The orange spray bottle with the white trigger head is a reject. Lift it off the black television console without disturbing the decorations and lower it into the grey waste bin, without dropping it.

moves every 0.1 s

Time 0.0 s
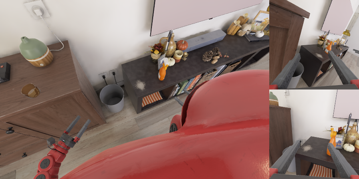C560 R574676344435507576576504565080e592647258 L432669303543507590583459463080e439660209

R500499500 L500499499
R500496506498502499500 L496499498
R498492515494505497500 L490499495
R495486527490509496500e499482493 L481499492
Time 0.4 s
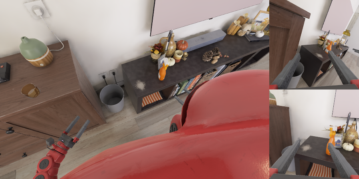C560 R574675346436509577577504563080e592646258 L431669302543507590583459463080e439660208

R491483538486512494500e497476497 L474499488
R490481546483514493500e496472505 L470499486
R489482550481516492500e495471514 L468500485
R489483552481517492500e495474525 L467499485
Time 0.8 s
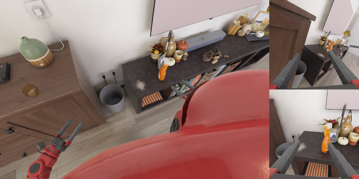C560 R570670362450530581586509550080e592638259 L422668298543507590583459463080e433659208

R490485552482517492500e494478532 L467499485
R491485553483517492500 L467500485
R492486555483517491500 L466499485
R492489556483518491500 L466499485
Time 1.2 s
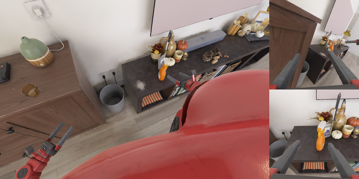C560 R566667378467551580594510533080e590631271 L411669293543507590583459463080e424658207

R492492558483518491500e484487573 L467499484
R493496557483519491500e474497580 L466498485
R493499557482519491500e464501586 L467499484
R493503553482518492500e459497584 L469499486
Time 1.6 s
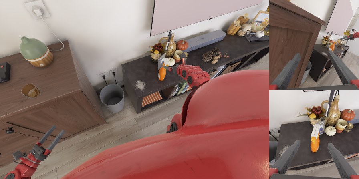C560 R564666396487567573599505514080e584629295 L400669289543507590583459463080e416656207

R492504546484516493500 L471499488
R493506533487512494500 L479499490
R495505517
R497501507
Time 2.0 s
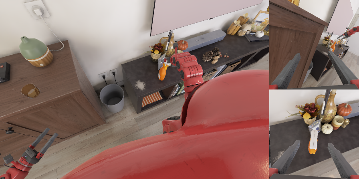C560 R562668407498576565600501501080e573626314 L394669286543507590583459463080e409653207

hold
hold
R500500499
hold
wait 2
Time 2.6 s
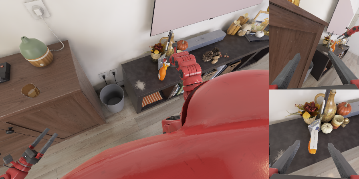C560 R562668407500577564600500500080e572626316 L394669286543507590583459463080e409653207

R501498499 L500498499
hold
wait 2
R500513511500500500494
R500526523
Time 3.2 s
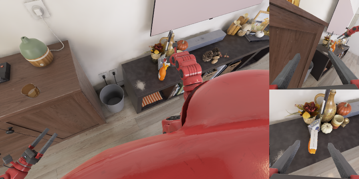C560 R562668407500577564600500500077e572626316 L394668286543507590583459463080e409653207

R500537531499501501494
R500539532499501500494
R500531526500501500494
R500523518500500499494
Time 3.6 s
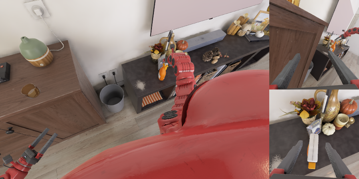C560 R562679416499578563600501500065e564630324 L394668285543507590583459463080e409653207

R500513510500500499494
R500505505501500499494
R500501502501501500494
R500499500501501500494
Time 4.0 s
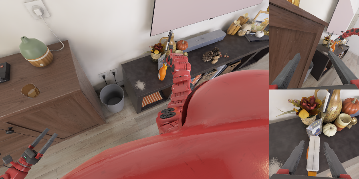C560 R562684420500578563600500500053e561631327 L394668285543507590583459463080e409653207

R500499500500500500494
R501498499500500500494
R501499499500500500494
R501498499500500500494
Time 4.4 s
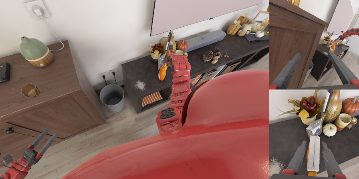C560 R562684420500578563600500500041e561631327 L394668285543507590583459463080e409653207

R500499500500500500494
R500498500500500500494
R500499500500500500494
R500499499500500500494
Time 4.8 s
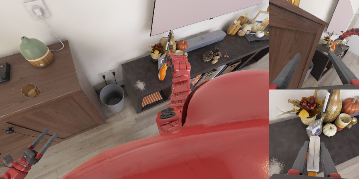C560 R562684420500578563600500500029e561631327 L394668285543507590583459463080e409653207

R500499499500500500494
R500499499500500500494
hold
hold
R501499499500500500494
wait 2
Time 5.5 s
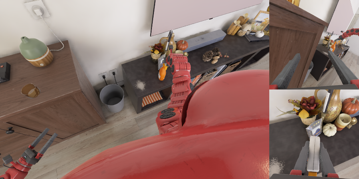C560 R562684420500578563600500500024e561631327 L394668285543507590583459463080e409653207

R500489499
R497479499
R484470498500499500500
R467468495501497500500
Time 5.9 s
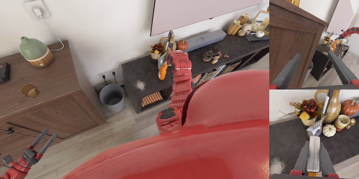C560 R560679419500579562600500500024e562628327 L394668285543507590583459463080e408653207

R447475492501493500500e490499496
R434484491502489500500e482505497
R426492489501487501500
R423496488501486501500
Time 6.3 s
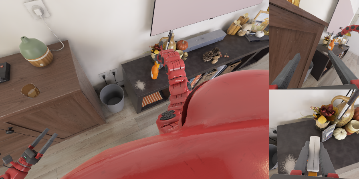C560 R541674416494578562599500510024e557629326 L394668285543507590583459463080e409653207

R422496487501485501500
R423497487500485501500
R424497487500485501500
R423497487500486500500e462506504
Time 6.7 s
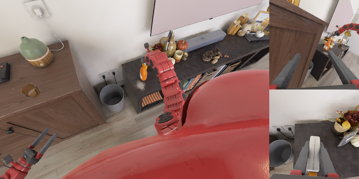C560 R516674413483578561597500526024e548630326 L394668285543507590583459463080e409653207

R423497486501486500500e462503504
R423497486501486501500e463500504
R424497486500486501500e461498505
R425497486500486501500
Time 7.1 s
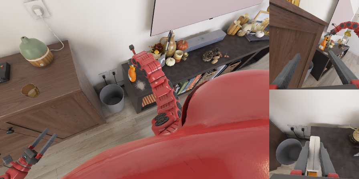C560 R492674409474577558591500540024e537631327 L394668285543507590583459463080e409653207

R425497486500486500500
R424498485500486500500e454494504
R426501485500486500500
R426503486500486501500
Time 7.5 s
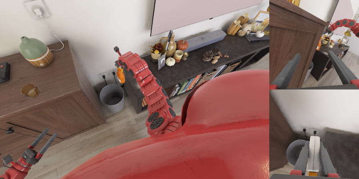C560 R468675405466577553584500554024e523630328 L394668285543507590583459463080e409653207

R428512487500486501500
R433523487500486500500
R444538488500488500500
R455548490500489500500
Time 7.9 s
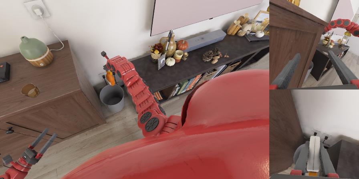C560 R447683402457576548575500566024e507630328 L394668285543507590583459463080e409653207

R472552491
R485548493
R495530495
R500515497499500499500
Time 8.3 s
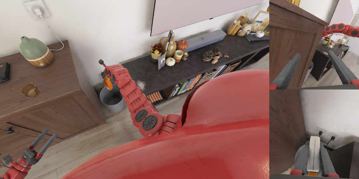C560 R441697400455577546572500569024e498634327 L394668285543507590583459463080e409653206

hold
hold
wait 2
R501497500500500500500
hold
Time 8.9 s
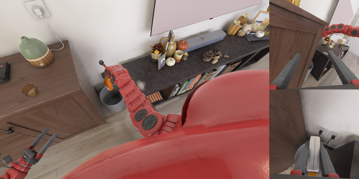C560 R441699400456577546572500569024e497634327 L394668285543507590583459463080e409653207

R501499500 L501501500
R501502500e498502501 L501504500e499505501
R501507499e498507500 L501509500e500510501
R501512499e498514500 L501514499e500516500
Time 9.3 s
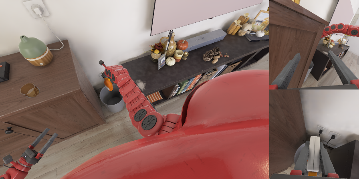C560 R442699400456578545572500569024e496633327 L394669285543507590583459463080e409653207

R500516499e499519500 L501518499e500520500
R501521500e499524501 L501523499e499524500
R501526500e499527501 L501528500e499528501
R501531500e498530501 L501533500e499531502
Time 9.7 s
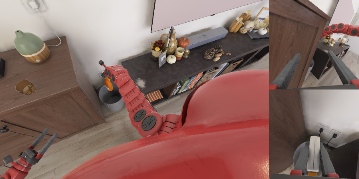C560 R441700400456577546572500569024e496632327 L394669285543507590583459463080e409652207

R501533500e498531501 L501535500e499533503
R501532500e498531501 L501534499e499532502
R501529499e499530501 L501531499e500532501
R501529499e499530501 L501530499e500531501
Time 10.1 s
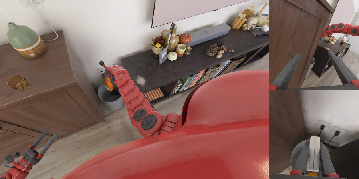C560 R441700400456577546572500569024e496633327 L394670285543507590583459463080e409653207

R501528498e499530500 L501529499e500531501
R501528499e499530500 L500529499e499530501
R501528499e500530500 L500529500e499531501
R501528499e500530501 L500529500e500531501
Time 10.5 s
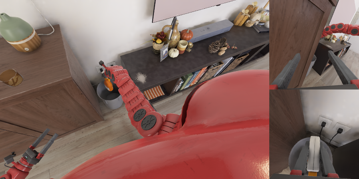C560 R441701400456577546572500569024e496633327 L394670285543507590583459463080e409653207

R501527499e500529501 L501528500e500530501
R501525499e500528500 L501527499e500528501
R500524499e499527500 L501526499e500527500
R500524499e500527500 L501526500e500528500
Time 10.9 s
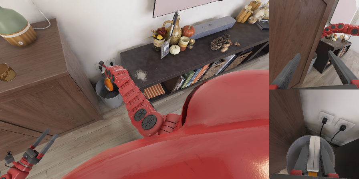C560 R441701400456577546572500569024e496632327 L394670285543507590583459463080e409652207

R500524499e500527500 L501525500e500528500
R501525500e499528501 L501527500e500528501
R501527500e499528501 L500528499e499529501
R501526500e499528501 L500528499e499529501
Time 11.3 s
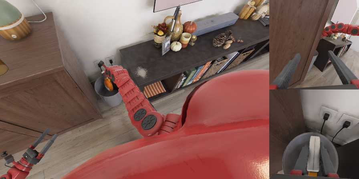C560 R441701400456577546572500569024e496632327 L394670285543507590583459463080e409652207

R501527499e499529500 L500528499e500529501
R501525499e500529500 L501527500e500529500
R501527499e500530500 L501528500e500530501
R501527500e500530500 L501528500e500530501
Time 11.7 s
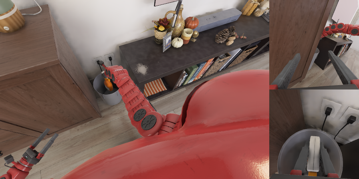C560 R441701400456577546572500569024e496632327 L394670285543507590583459463080e409652207

R501528500e500530501 L501529500e500531501
R501526500e500529500 L501528499e500530501
R500526499e500529500 L500528500e500530501
R500525499e500528500 L500527499e500529500
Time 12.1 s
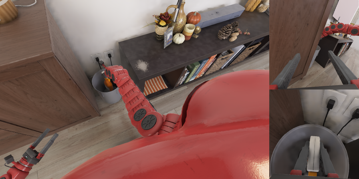C560 R441701400456577546572500569024e496632327 L394670285543507590583459463080e409652207

R500526499e499528500 L500527500e500528501
R501525500e500527500 L501526500e500527500
R501525500e500528500 L501527500e500528500
R501524500e500529500 L501526500e500529500
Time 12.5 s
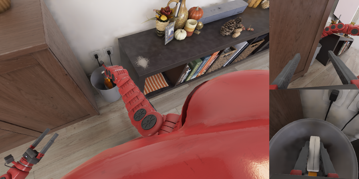C560 R441701400456577546572500569024e496633327 L394670285543507590583459463080e409653207

R500521499e502529500 L500523499e500529499
R500517499e502525500 L500518500e500525499
R500511500e500518500 L500513499e500518500
R500505501e500510501 L501508500
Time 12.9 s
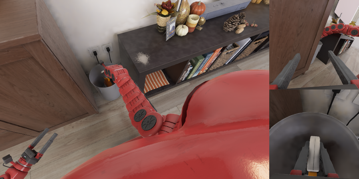C560 R441699400456578545572500569024e496633327 L394668285543507590583459463080e409653207

hold
L501501500
R501498500
hold
hold
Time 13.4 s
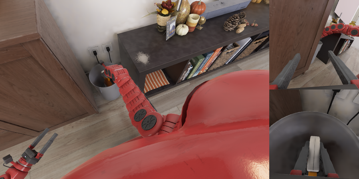C560 R441699400456577546572500569024e496633327 L394668285543507590583459463080e409653207

R499508500
R497518501
R496524501
R496524499
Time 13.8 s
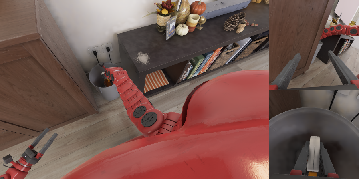C560 R440705401456577547572500569024e494633328 L394669285543507590583459463080e409653207

R497517499
R498512499
R499508498
R499504499
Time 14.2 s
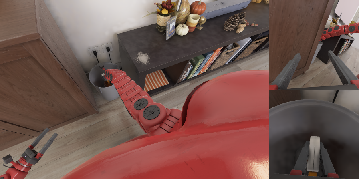C560 R439709401456577546572500569024e490631332 L394669285543507590583459463080e409653207

R500501499
hold
hold
hold
R501502498499500500530
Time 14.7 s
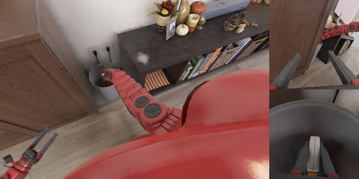C560 R439709402456577546572500569024e490630333 L394669286543507590583459463080e409653207

hold
hold
hold
hold
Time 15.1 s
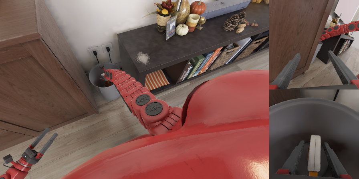C560 R439710401456577546572500569054e490629334 L394669286543507590583459463080e409653207

hold
R501497499500500500526
R502490498
R503481497
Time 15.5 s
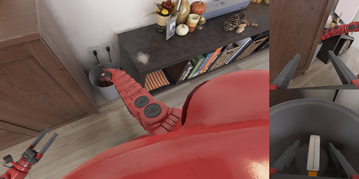C560 R440709401456578545572501569080e490630333 L394669285543507590583459463080e409653207

R504470496
R507455495
R508442492
R510432489
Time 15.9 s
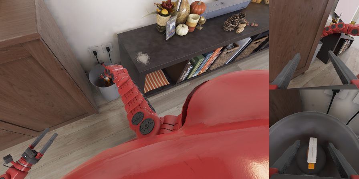C560 R442696399456578546573500569080e495631327 L394669286543507590583459463080e409653207

R511429486
R511435485500500500500
R510444486
R507463490
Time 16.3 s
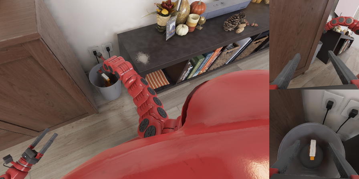C560 R444677396456577546572499569080e507626326 L394669286543507590583459463080e409653207

R506480495
hold
hold
hold
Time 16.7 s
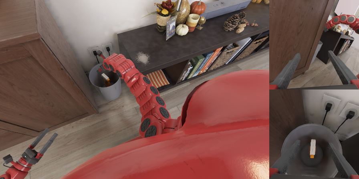C560 R446673394456577546572500569080e510623327 L394669286543507590583459463080e409653207

R500499500
hold
hold
R500499500
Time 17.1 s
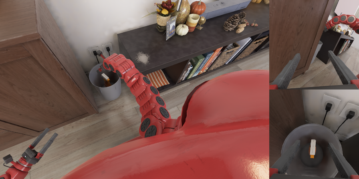C560 R446673394456577546572500569080e510623327 L394669286543507590583459463080e409653207

hold
hold
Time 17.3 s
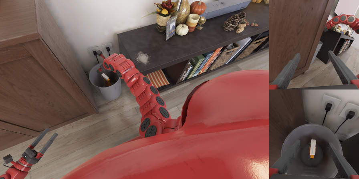C560 R446673394456577546572500569080e509623327 L394669286543507590583459463080e409653207

hold
hold
hold
hold
hold
hold
hold
hold
R500498500
hold
hold
hold
hold
R501499500
done
